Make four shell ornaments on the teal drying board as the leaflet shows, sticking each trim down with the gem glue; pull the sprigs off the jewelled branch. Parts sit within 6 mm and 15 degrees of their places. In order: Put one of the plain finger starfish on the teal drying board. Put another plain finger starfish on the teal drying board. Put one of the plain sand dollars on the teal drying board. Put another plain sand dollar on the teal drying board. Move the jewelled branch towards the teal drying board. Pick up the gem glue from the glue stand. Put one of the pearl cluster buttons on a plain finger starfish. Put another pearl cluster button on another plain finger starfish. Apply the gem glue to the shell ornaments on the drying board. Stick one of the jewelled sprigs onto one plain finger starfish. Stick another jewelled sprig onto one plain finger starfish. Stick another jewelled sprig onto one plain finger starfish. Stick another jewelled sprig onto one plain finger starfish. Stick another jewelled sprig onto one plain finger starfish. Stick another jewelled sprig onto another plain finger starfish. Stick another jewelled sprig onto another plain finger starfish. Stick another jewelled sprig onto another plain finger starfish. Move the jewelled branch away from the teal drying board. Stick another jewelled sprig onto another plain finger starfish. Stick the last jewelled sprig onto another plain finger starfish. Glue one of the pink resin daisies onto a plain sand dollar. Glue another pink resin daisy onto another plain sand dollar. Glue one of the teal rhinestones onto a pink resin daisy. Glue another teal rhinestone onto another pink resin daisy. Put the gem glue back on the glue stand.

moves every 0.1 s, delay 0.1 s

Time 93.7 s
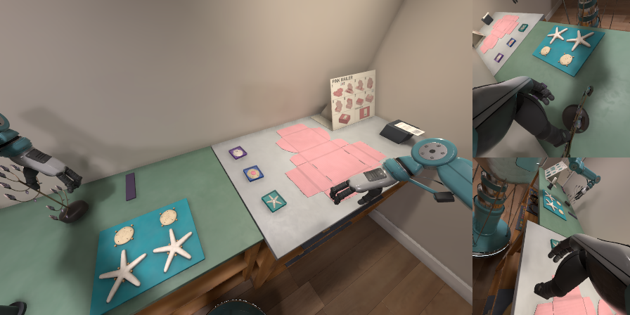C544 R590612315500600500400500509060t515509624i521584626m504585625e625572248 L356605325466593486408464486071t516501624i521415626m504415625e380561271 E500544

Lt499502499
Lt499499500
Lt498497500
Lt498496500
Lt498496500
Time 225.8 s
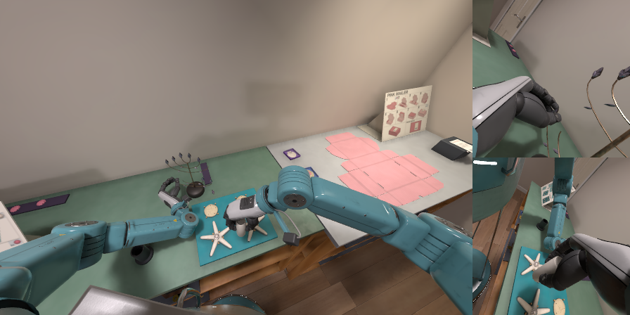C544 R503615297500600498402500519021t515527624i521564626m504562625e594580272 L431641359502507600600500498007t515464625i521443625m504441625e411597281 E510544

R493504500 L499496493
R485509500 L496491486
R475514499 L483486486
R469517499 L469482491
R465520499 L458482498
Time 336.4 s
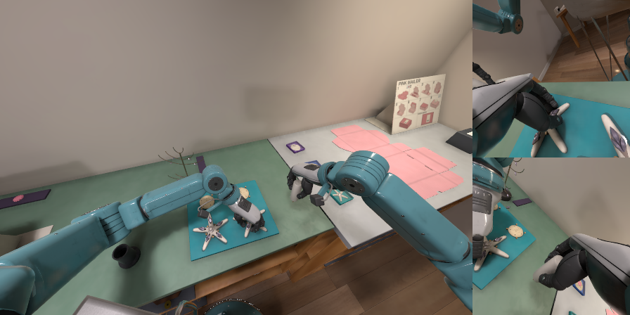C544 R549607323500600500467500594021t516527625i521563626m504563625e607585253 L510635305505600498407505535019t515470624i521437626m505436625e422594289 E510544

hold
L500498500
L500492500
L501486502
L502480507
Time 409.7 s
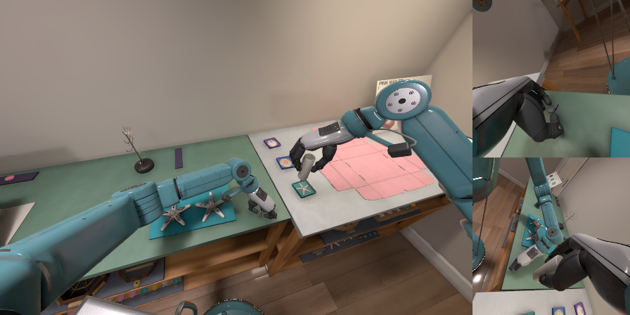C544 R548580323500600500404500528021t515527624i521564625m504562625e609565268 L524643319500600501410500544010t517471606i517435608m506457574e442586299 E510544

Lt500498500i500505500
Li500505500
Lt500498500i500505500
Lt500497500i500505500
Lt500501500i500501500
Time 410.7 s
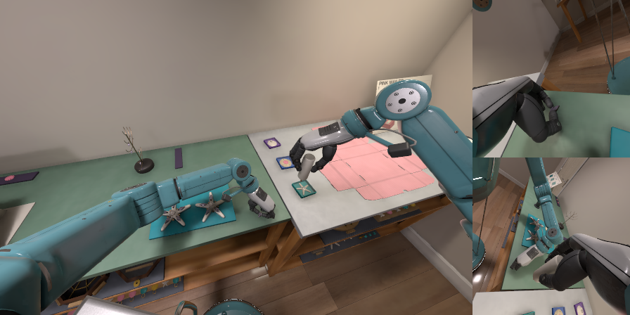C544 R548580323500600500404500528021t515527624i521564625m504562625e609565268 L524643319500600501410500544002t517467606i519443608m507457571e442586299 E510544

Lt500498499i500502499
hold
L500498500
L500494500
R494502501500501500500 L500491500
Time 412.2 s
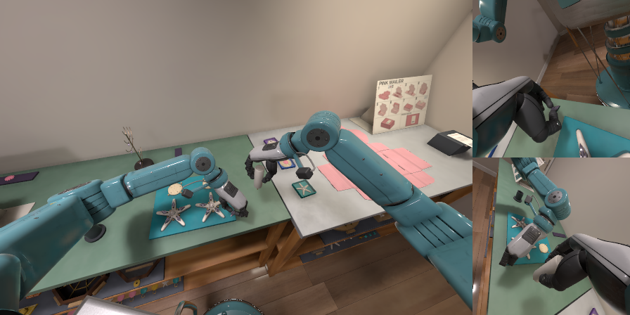C544 R512597327495600498416497554021t515527624i521564625m504562625e587577277 L493625312500600501410500544001t517466606i519443608m507457568e405580294 E510544

R453523505499511502500 L444484486
R456522505500511502500 L448485487
R461520504500510502500 L453487488
R469520503500508501500 L461489490
R477521502500506501500 L468491492
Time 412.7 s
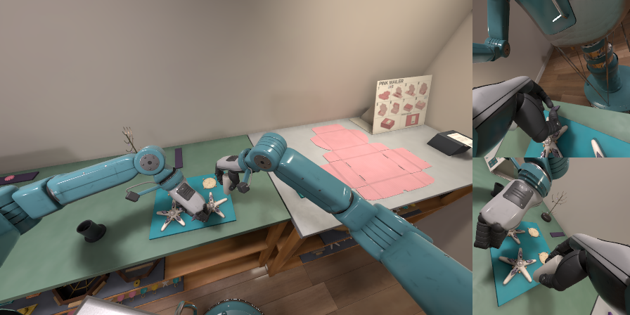C544 R491607329492600497427496568021t515527624i521564625m504562625e572582279 L467618305500600501410500544001t517466606i519443608m507457568e386569283 E510544

R487519501 L476493494
R495515501 L483495496
R499510500 L490497498
R500505500 L495499499
hold
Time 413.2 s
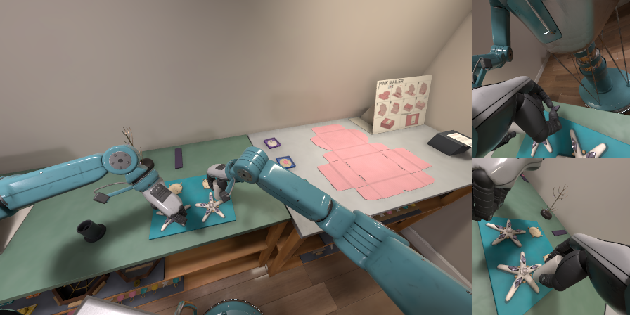C544 R484616330491600498430495572021t515527624i521564625m504562625e566585277 L455614302500600501410500544001t517466606i519443608m507457568e377562275 E510544

hold
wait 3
R500501500
R500503501500501498500
R500504501500501497500
R499504501
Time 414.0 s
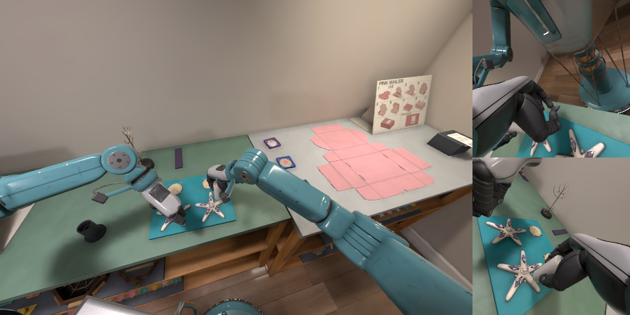C544 R484617330492600498431496572021t515527624i521564625m504562625e566586277 L454614302500600500410500544001t517466606i519443608m507457568e377561275 E510544

R499504500
R500505500
R500505500
R500505500
R500505500
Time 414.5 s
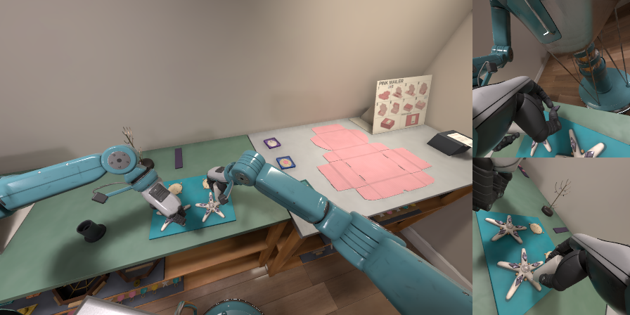C544 R484620330493600498431497572021t515527624i521564625m504562625e565586277 L454614302500600500410500544001t517466606i519443608m507457568e377561275 E510544

R500506500
R500500500
R501499500
hold
hold
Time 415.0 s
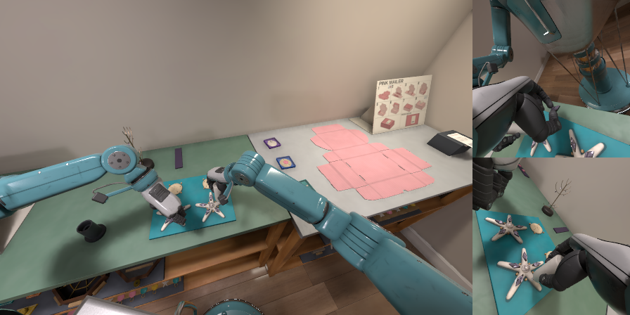C544 R484620330493600498431497572021t515527624i521563625m504563625e565586277 L454614302500600500410500544001t517466606i519443608m507457568e377561275 E510544

hold
hold
R501492499 L505500499497496503500
R504484499 L511498498493491506500
R516481499500499499500 L520492498489486510500
R530483497500498499500 L527486498487482513500
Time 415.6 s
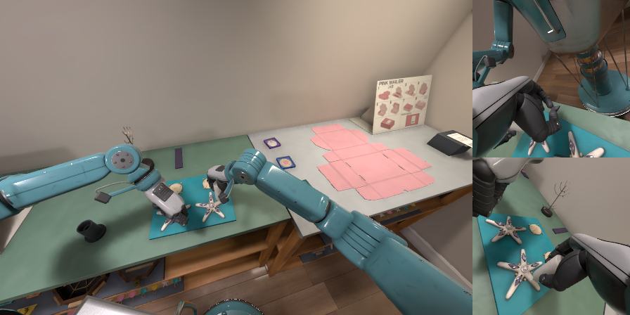C544 R486616330493600498431497572021t515527624i521564625m504563625e568585277 L457613301494600493407497536001t517466606i519443608m507457568e381564280 E510544

R544487496501498499500 L535478500487480515500
R552492495501498498500 L540473501487478517500
R554495494500498498500 L542470502489477518500
R555495494500498498500 L542470503491476518500
R556495495500497498500 L540472504493475518500
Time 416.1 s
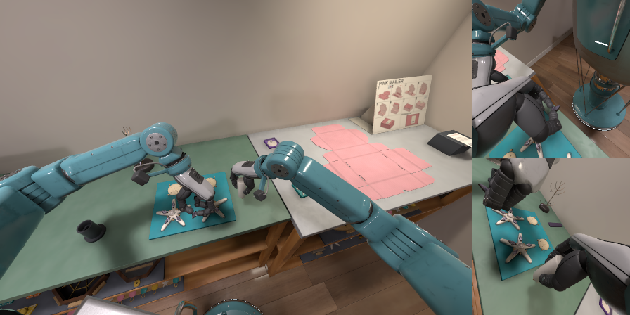C544 R508611327496600499428498570021t515527624i521564625m504563625e585584273 L474602300475591468403475505001t517466606i519443608m507457568e398567296 E510544

R555495495500497498500 L538475505495475519500
R551496495 L533481506498475518500
R547497495500498499500 L528488506500474517500
R540497496500498498500 L522496506502474517500
R533496497 L517503507504474516500e523479510
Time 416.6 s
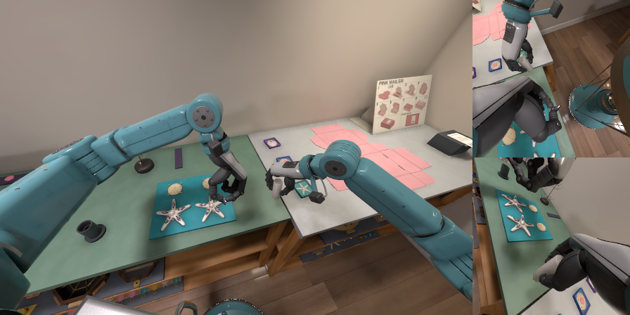C544 R536608324499600500425499567021t515527624i521564625m504563625e605580261 L493589302466578447424444466001t517466606i519443608m507457568e422559310 E510544

R525498498500499499500 L511511508507473515500e514478507
R518499498 L504518508509473514500e510488504
R509500499 L498526509511474512500
L493531510513474511500
R500499501 L489535512515474509500
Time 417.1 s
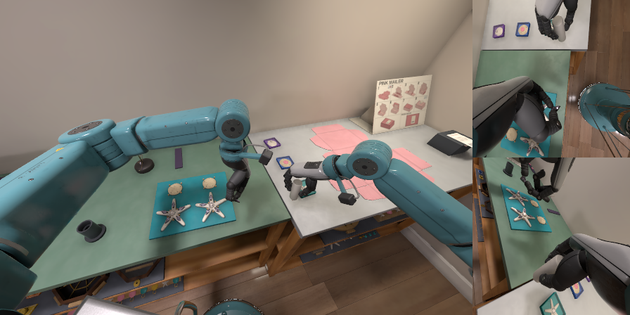C544 R548607323500600500424500565021t515527624i521564625m504563625e612577255 L498597307473577442468436430001t517466606i519443608m507457568e430553313 E510544

L486538513517475508500
L483538515519476506500
L481537516520477504500
L480535518521477502500
L482531520522478500500i500502499
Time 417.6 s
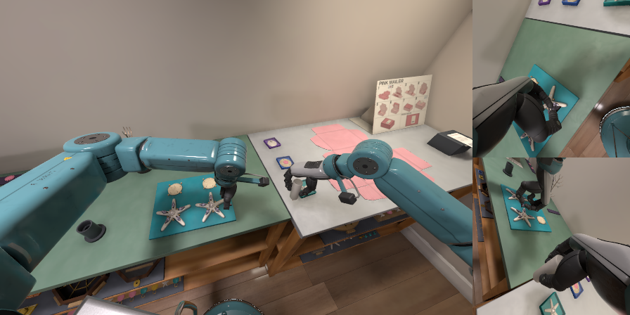C544 R549607323500600500424500565021t515527624i521564625m504563625e612577255 L491617315486590459513461409001t517466606i519444608m507457568e427560311 E510544

L484524522522480498500e494511495
L487518522522482497500t500498499
L492514519518486497500
L496513514513490497500
L498513508508495498500
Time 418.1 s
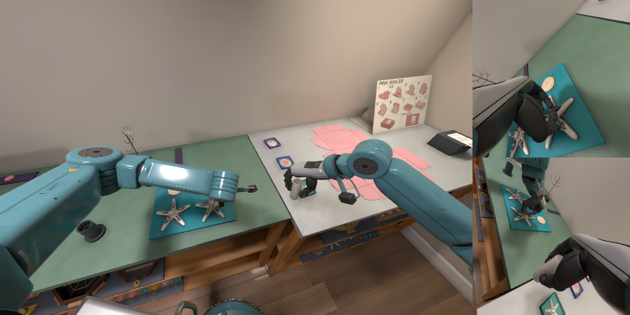C544 R549607323500600500424500565021t515527624i521564625m504563625e612577255 L484630327498600493545495411000t517466606i519444608m507457568e424566308 E510544

L499513503
L500509501
L500505500
hold
hold
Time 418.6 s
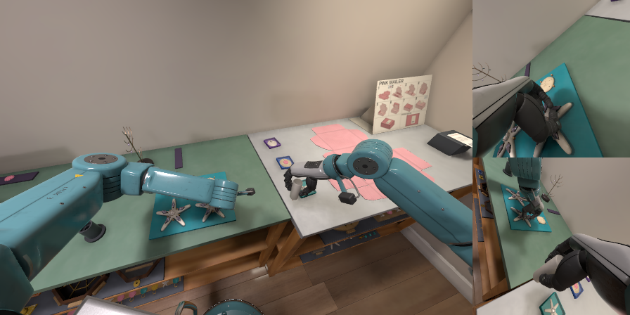C544 R549607323500600500424500565021t515527624i521564625m504563625e612577255 L483635330500600500549500413000t517466606i519444608m507457568e425570307 E510544

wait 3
L500501500500499501500
L500504500
L500505499
L500505500
L500505500
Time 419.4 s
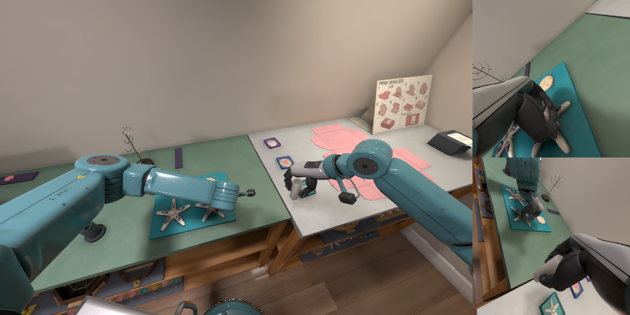C544 R549607323500600500424500565021t515527624i521564625m504563625e612577255 L483636330499600500550500413000t517466606i519444608m507457568e425571307 E510544

L500506500
L500505500
L500499500
hold
hold
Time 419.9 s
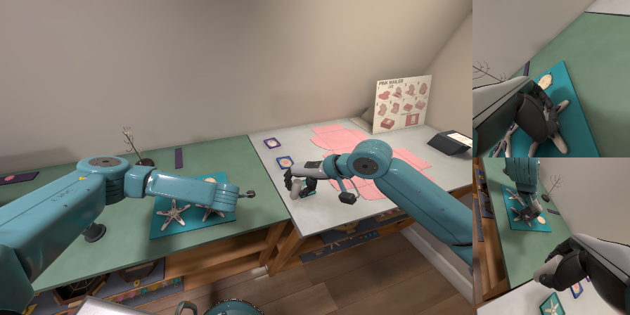C544 R549607323500600500424500565021t515527624i521564625m504563625e612577255 L483638330500600500550500413000t517466606i519444607m507457568e426571307 E510544

hold
hold
hold
Lt500499500
Li500501500
Lt500501500i500499500
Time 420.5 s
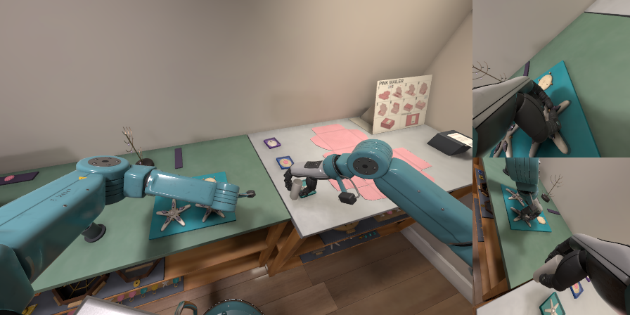C544 R549607323500600500424500565021t515527624i521564625m504563625e612577255 L483637330499600500550500413000t517466606i519444608m507457568e426571307 E510544

Lt500502500i500498500
Lt500503500i500497500
Lt500506501i499492500m500500502
Lt500504500m500500504
Lm500500505
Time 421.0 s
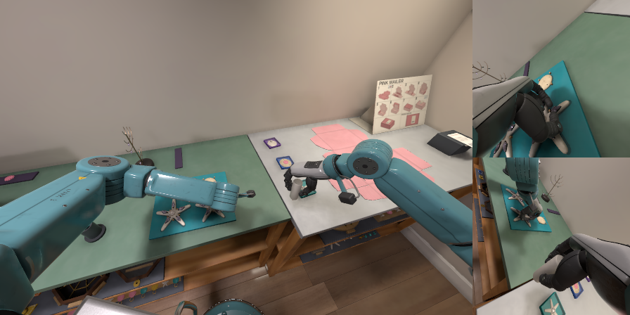C544 R549607323500600500424500565021t515527624i521564625m504563625e612577255 L483637330499600500550500413008t517470607i518438608m507457569e425571307 E510544

hold
hold
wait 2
Lt500496500i500504500
Lt500495500i500505500
hold
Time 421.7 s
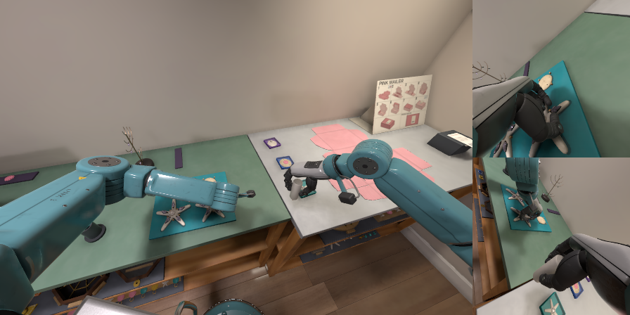C544 R549607323500600500424500565021t515527624i521564625m504563625e612577255 L483637330499600500550500413008t517470606i518437608m507457574e425571307 E510544

Li500505500
Li500505500
Lt500498500i500505500
Lt500498500i500505500
Lt500497500i500505500
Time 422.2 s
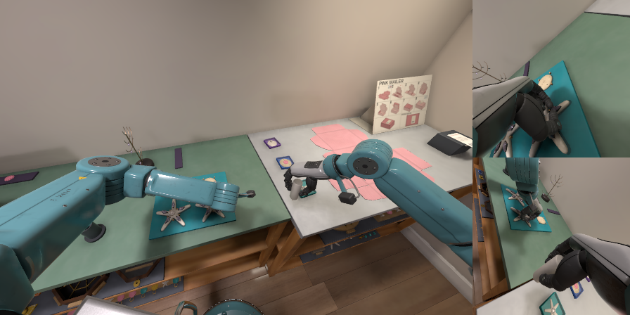C544 R549607323500600500424500565021t515527624i521564625m504563625e612577255 L483637330499600500550500413000t517466606i518444608m507457574e425571307 E510544

Lt500500499i500502499
Lt501499498m500500498
L500501499500498500500m500500497
L499501499500494500500t501497499i501503499
L499500499500490500500m500500497
L499500498500487500500
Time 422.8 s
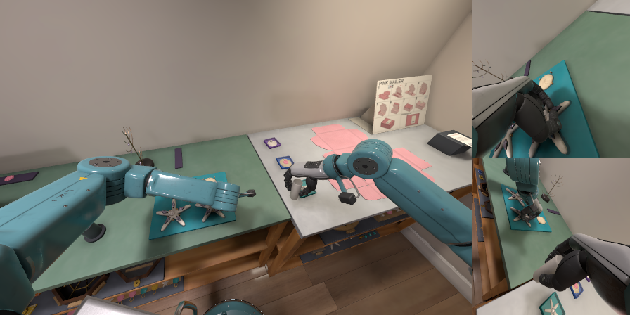C544 R549607323500600500424500565021t515527624i521564625m504563625e612577255 L483637330500600500553500415000t518466606i519444608m507457571e426572307 E510544

L500500498500487500500
L500501499500488500500
L500501499500490500500
L500500499500494500500
hold
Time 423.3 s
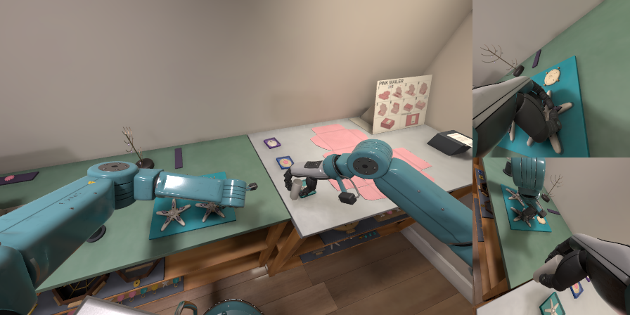C544 R549607323500600500424500565021t515527624i521564625m504563625e612577255 L483637329500600500571500430000t518466607i519445609m507457569e430575306 E510544

hold
hold
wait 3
Lt500498499i500502499
Lt500499500i500501500
Lt500501500i500499500
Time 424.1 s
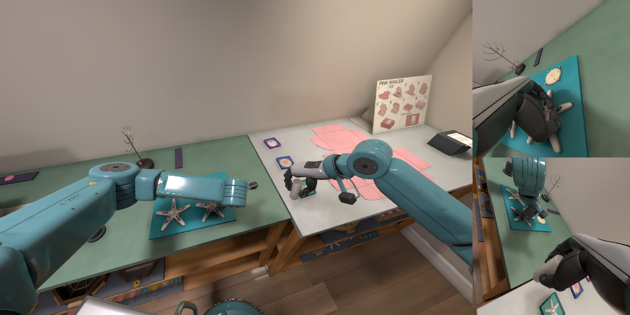C544 R549607323500600500424500565021t515527624i521564625m504563625e612577255 L483637329500600500572500430000t518466607i519445609m507457569e430575306 E510544

Lt500502500i500498500
L500501500t500503500i500497500
Lt500506500i499492500m500500502
Lt500505501i499492500m500500503
Lt500502500i499493499m500500504
Li499495499
